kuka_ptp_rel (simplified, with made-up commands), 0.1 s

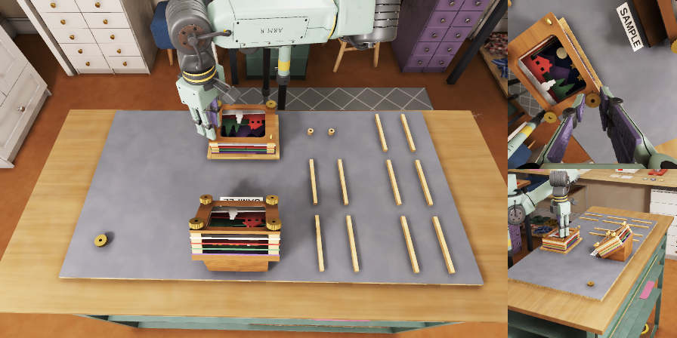R joints -40 114 65 121 57 97 -134, 535 -168 977, 1 0 -100, 72 -70 0, 24. Torso joints 578. Base. Camera 997 -160 1508, -52 10 -85, 22 98 -2

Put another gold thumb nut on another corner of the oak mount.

PTP_REL {A1 -0.09, A2 -0.01, A3 0.05, A4 0.05, A5 0.00, A6 -0.12, A7 -0.19}
GRIP(17.5)
